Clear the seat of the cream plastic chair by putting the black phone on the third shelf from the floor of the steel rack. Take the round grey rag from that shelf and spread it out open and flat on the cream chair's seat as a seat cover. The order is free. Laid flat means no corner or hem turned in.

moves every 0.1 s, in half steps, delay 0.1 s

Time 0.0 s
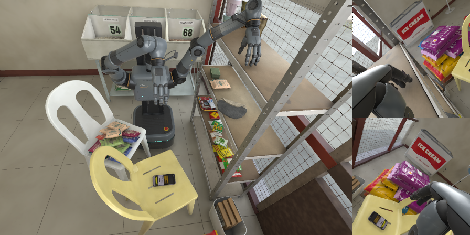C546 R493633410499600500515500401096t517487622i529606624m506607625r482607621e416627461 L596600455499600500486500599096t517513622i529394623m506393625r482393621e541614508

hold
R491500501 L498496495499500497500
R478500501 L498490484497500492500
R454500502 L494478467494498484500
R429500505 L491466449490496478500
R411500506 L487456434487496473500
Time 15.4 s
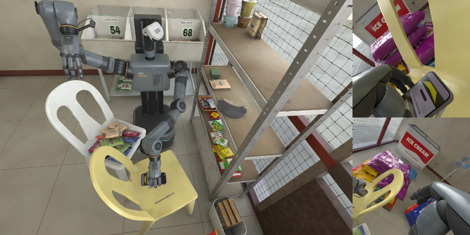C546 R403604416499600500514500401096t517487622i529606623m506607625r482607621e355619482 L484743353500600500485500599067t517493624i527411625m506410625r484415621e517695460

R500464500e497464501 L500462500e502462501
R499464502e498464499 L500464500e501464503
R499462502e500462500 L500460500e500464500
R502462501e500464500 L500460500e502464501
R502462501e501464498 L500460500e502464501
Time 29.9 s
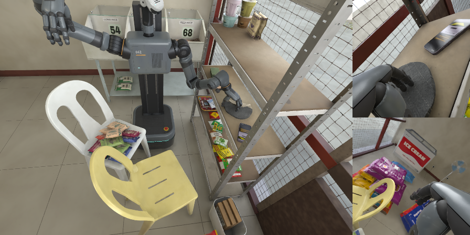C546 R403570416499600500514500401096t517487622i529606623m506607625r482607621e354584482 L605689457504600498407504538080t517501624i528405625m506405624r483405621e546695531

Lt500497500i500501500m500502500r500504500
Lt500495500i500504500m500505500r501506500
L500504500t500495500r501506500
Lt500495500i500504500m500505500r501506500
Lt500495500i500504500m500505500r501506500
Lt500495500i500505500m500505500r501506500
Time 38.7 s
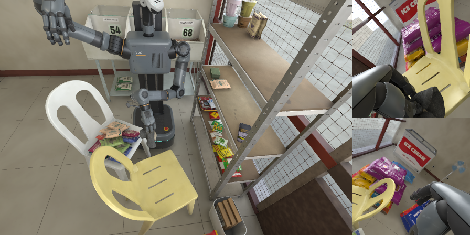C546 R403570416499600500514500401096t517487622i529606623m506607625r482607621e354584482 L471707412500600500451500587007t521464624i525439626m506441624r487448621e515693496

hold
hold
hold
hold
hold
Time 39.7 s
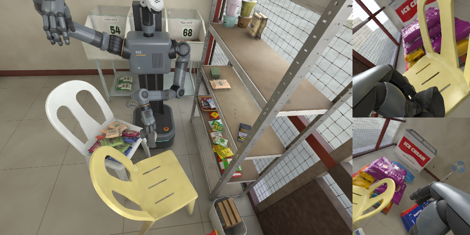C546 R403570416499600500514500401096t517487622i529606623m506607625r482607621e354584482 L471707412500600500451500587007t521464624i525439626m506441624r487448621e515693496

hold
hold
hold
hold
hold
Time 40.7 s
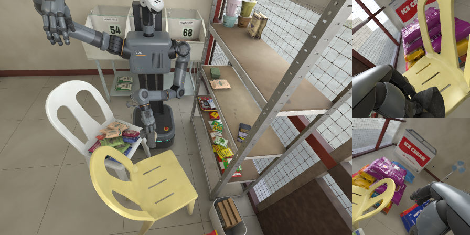C546 R403570416499600500514500401096t517487622i529606623m506607625r482607621e354584482 L471707412500600500451500587007t521464624i525439626m506441624r487448621e515693496

R500516500e500518500 L500516500e502518501
R500528500e500530500 L500530500e502530501
R500540500e500538500 L500540500e502538501
R500550500e497546503 L500548500e503544503
R500550500e497546503 L500550500e503544503
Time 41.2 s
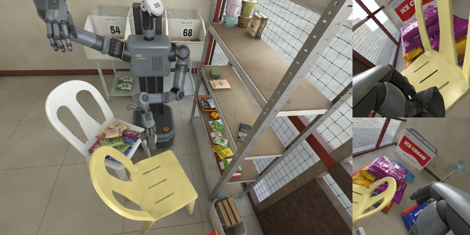C546 R403579416499600500514500401096t517487622i529606623m506607625r482607621e354592483 L471716412500600500452500587007t521464624i525439626m506441624r487448621e515701496

R500544500e499544502 L500546500e501542503
R500540500e500540500 L500540500e500542500
R502540501e500542500 L502540501e500542500
R500542500e500542500 L500540500e502542501
R500542500e500542500 L500542500e502542501
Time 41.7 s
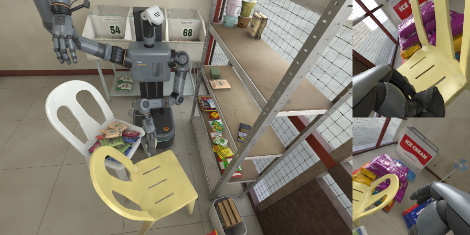C546 R403591416499600500514500401096t517487622i529606623m506607625r482607621e353604483 L471728412500600500451500587007t521464624i525439626m506441624r487448621e515712496

R499542502e500542500 L500542500e500542500
R499542502e500542500 L500542500e500542500
R500540500e500540500 L500540500e500542500
R500540500e501540498 L500538500e500542500
R502538501e501540498 L500538500e500542500
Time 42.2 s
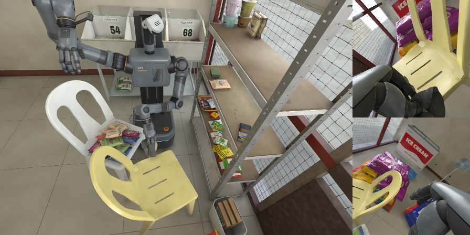C546 R403603416499600500514500401096t517487622i529606623m506607625r482607621e353615483 L471740412500600500452500587007t521464624i525439626m506441624r487448621e515723496

R502542501e500542500 L500540500e502542501
R500540500e500540500 L500540500e502542501
R500538500e501540498 L500538500e500540500
R500532500e503536497 L500532500e499540497
R500522500e506528496 L500522500e500532496
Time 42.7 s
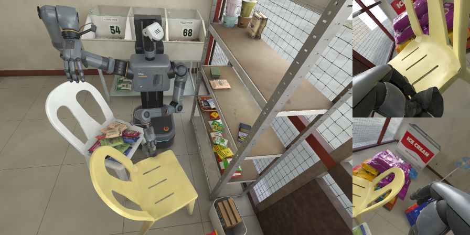C546 R403613416499600500514500401096t517487622i529606623m506607625r482607621e354626483 L471749412500600500451500587007t521464624i525439626m506441624r487448621e515734496

Le501518498
hold
hold
hold
hold
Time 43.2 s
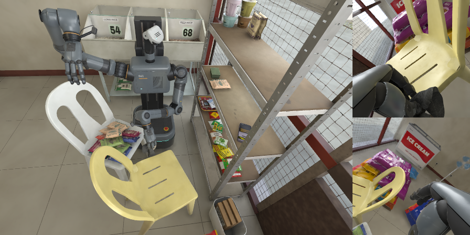C546 R403614416499600500514500401096t517487622i529606623m506607625r482607621e354628482 L471750412500600500452500587007t521464624i525439626m506441624r487448621e515737495

L499502502
L497508507
L495516513
L491528520
L490540519
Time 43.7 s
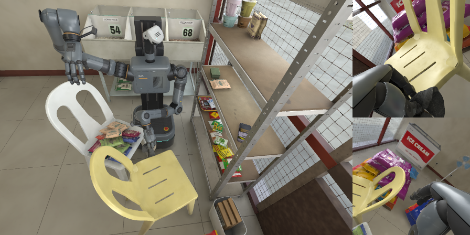C546 R403614416499600500514500401096t517487622i529606623m506607625r482607621e354628482 L469755416500600500452500587007t521464624i525439626m506441624r487448621e515738498

L499544502
L513540479
L523532460e521492481
L530524445e537482459
L533518438e547474446
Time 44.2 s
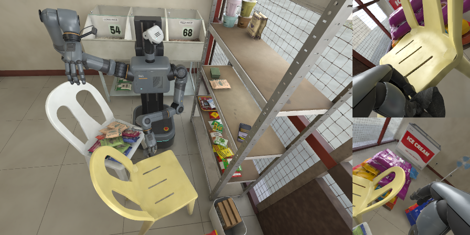C546 R403614416499600500514500401096t517487622i529606623m506607625r482607621e354628482 L474764407500600500451500587007t521464624i525439626m506441624r487448621e520737495

L535514437e548468442
L535510437e546464443
L535508437e540460447
L535508437e524466458
L536506435e510472467
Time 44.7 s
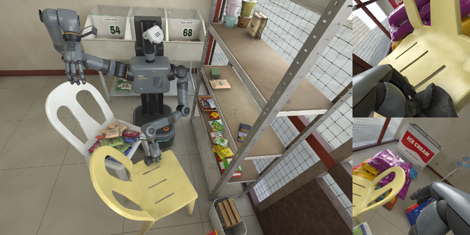C546 R403614416499600500514500401096t517487622i529606623m506607625r482607621e354628482 L482766391500600500451500587007t521464624i525439626m506441624r487448621e530727481

L536506435
L535506437496502498500
L535506439493502497500
L535506439489500495500
L535506437488500493500i498530486
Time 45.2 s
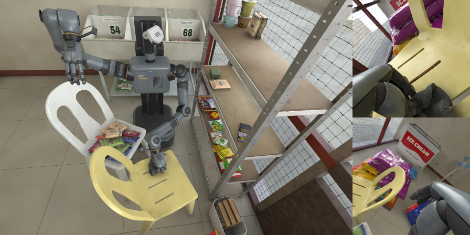C546 R403614416499600500514500401096t517487622i529606623m506607625r482607621e354628482 L492768374502600496452504587007t521463624i525439626m506441625r487448621e529721474

L533506438488502493500
L532506440487502495500m500513494
L530506445487500495500
L524506458491500496500
L515506474494500498500
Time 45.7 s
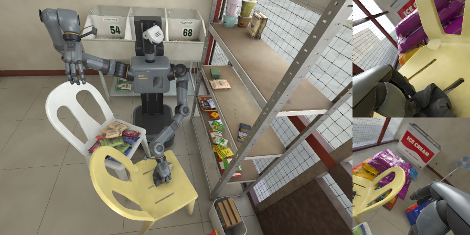C546 R403614416499600500514500401096t517487622i529606623m506607625r482607621e354628482 L500769359507599487452515587007t521463623i525438626m506440625r487448621e525715468

L506506490496500498500
L503504497
hold
hold
L499504502498500499500
L499504502495500496500t501465483i498526489m500512495r500499500
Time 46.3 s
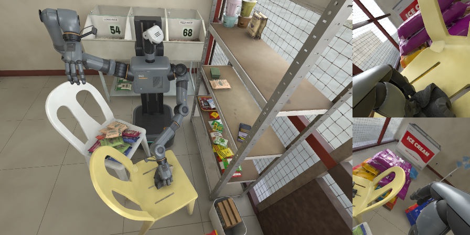C546 R403614416499600500514500401096t517487622i529606623m506607625r482607621e354628482 L501769357508599485452517586007t521462623i525438626m506440625r487448621e524714467

L498504499492500494500t498484493i499514494m500506497r500495500
L499502497488500493500t496500499i500505498m500502499r499493500
L499500497486500492500t496508500i500499498m500496499r499491500
L499498497486500492500t495504500i500503498m500500499r500495500
L501498498486500492500t496508500i500497499m500495499r499492500
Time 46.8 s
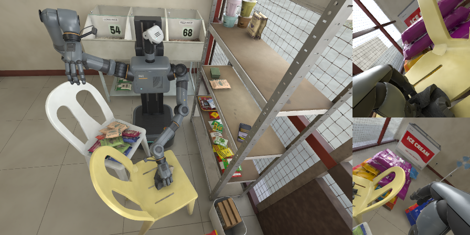C546 R403614416499600500514500401096t517487622i529606623m506607625r482607621e354628482 L501768356514596476454528584015t518468623i525436625m506437625r486440621e524715468

L501500498486500492500t497505500i500498499m500497499r500496500
L500498496486500492500t498511499i501492499m500491499r499492500
L501498492486500492500t499507500i500497500m500497500r500497500
L504498484489500495500t500512500i501493501m500494501r499493500
L511500474493500497500t501510500
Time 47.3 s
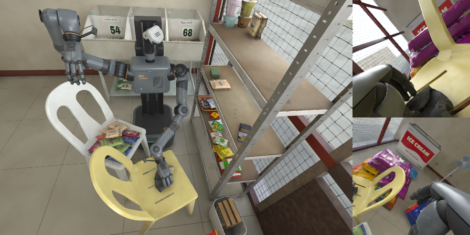C546 R403614416499600500514500401096t517487622i529606623m506607625r482607621e354628482 L502767354521591464456542580030t515477623i526431624m506430624r486432621e524716468

L519502465
L523500460r500498500
L522496464t501502501
L519486469t501500501
L510468482t501499501
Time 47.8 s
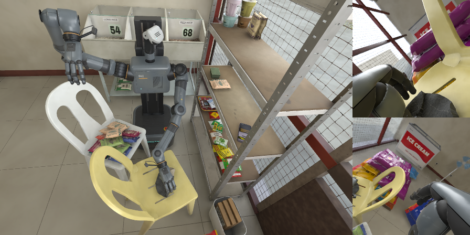C546 R403614416499600500514500401096t517487622i529606623m506607625r482607621e354628482 L507766345521590462456543579042t516486623i526427625m506427625r485427621e516709463

L503452499t501498500i500499500m500499500r500499500
L505448524504500502500t500497500e571510511
L512450549510500506500t500499500i500497500m500497500r500497500e586520523
L519456573518500510500t500499500e587528536
L524460588521500511500t500501500i500497500m500497500r500497500e581530545
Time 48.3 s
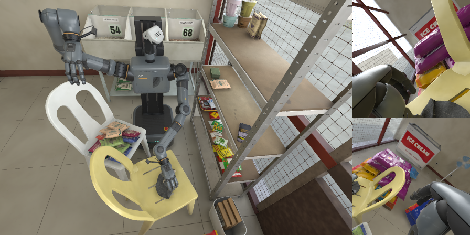C546 R403614416499600500514500401096t517487622i529606623m506607625r482607621e354628482 L510752353517593468455536581042t517483624i526424625m506424625r485424621e533713468

L527464596523500512500t500502500i500497500m500497500r500497500
L526466598523500512500
L526468593523500512500t500503500i500497500m500497500r500497500
L524470588522500509500
L520478567518500508500t500502500i500498500m500498500r500498500
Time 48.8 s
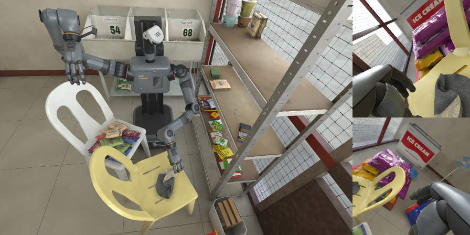C546 R403614416499600500514500401096t517487622i529606623m506607625r482607621e354628482 L516744376508599485452517586048t517486624i526421625m506421625r484421621e549719480

L512486544513500505500e520500515
L506492522t500501500
hold
hold
hold
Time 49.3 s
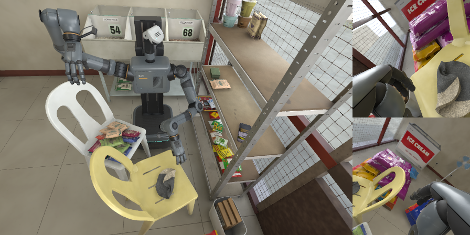C546 R403614416499600500514500401096t517487622i529606623m506607625r482607621e354628482 L518741384505600492452509587051t517487624i527420625m506419625r484419621e552720483

L494504498500496500500t500499500i500501500m500501500r500501500
L490508494498490499500t500497500i500503500m500503500r500503500
L481512490494484498500t500495500m500502500r500504500
L474518485492478499500t501483498i499509499m500505499r501506500
L468522482492474499500t500496500i500504500m500505500r500504500
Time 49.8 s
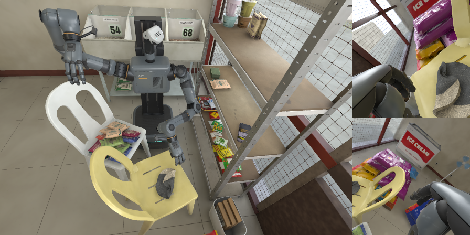C546 R403614416499600500514500401096t517487622i529606623m506607625r482607621e354628482 L514744382507599489443512581041t517481623i526424625m506422625r485423621e547720480

L469522481493472497500t500498500i500503500m500502500r501506500
L467520482493474497500t501487497i499509499m500506499r500505500
L467520482490474498500t500498500i500504500m500504500
L468522482490474498500t500499501i500504500m500505500r500505500
L469522481491474496500t499502502i500503501m500504501
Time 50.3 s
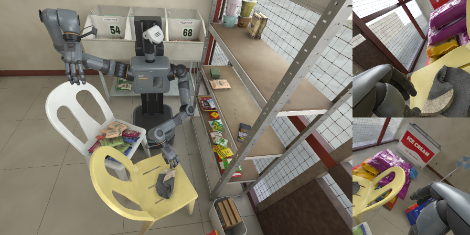C546 R403614416499600500514500401096t517487622i529606623m506607625r482607621e354628482 L506750377512598484425519563026t517473623i525432624m506430624r485431621e532720474

L467522480491474496500m500505500r500504500
L467522482490472498500t500496500i500505500m500505500r500504500
L468520482492472499500t500495500i499506500m500505500r500504500
L468522482492476499500t500495500i499506500m500505500r500504500
L474526485493480497500t500495500i499505500m500505500r500504500e444466479
